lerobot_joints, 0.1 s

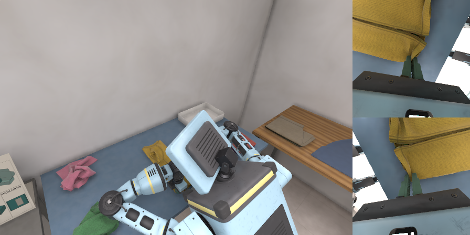R joints 135 21 -80 129 98 -92 19, 357 -31 16, 6 8 -99, 100 0 6, 7. L joints 132 36 -77 137 100 -94 12, 357 104 15, 5 -9 -99, -100 0 -5, 4. Torso joints 210. Base. Camera -91 476 911, 65 -50 -57, -60 -80 2
{"right_j1.pos": 134.8, "right_j2.pos": 21.4, "right_j3.pos": -79.7, "right_j4.pos": 129.5, "right_j5.pos": 97.8, "right_j6.pos": -92.5, "right_j7.pos": 18.6, "right_grip.pos": 7, "left_j1.pos": 132.3, "left_j2.pos": 36.2, "left_j3.pos": -76.5, "left_j4.pos": 137.5, "left_j5.pos": 99.6, "left_j6.pos": -93.9, "left_j7.pos": 12.1, "left_grip.pos": 4, "t1.pos": 209.5, "forward.pos": 0.0, "left.pos": 0.0, "turn_left.pos": 0.0}

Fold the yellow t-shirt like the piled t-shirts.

{"right_j1.pos": 135.7, "right_j2.pos": 21.3, "right_j3.pos": -78.4, "right_j4.pos": 127.7, "right_j5.pos": 100.4, "right_j6.pos": -93.6, "right_j7.pos": 17.3, "right_grip.pos": 6, "left_j1.pos": 133.2, "left_j2.pos": 36.2, "left_j3.pos": -75.2, "left_j4.pos": 135.7, "left_j5.pos": 102.4, "left_j6.pos": -94.7, "left_j7.pos": 11.0, "left_grip.pos": 0, "t1.pos": 209.4, "forward.pos": -0.1, "left.pos": 0.2, "turn_left.pos": 0.0}
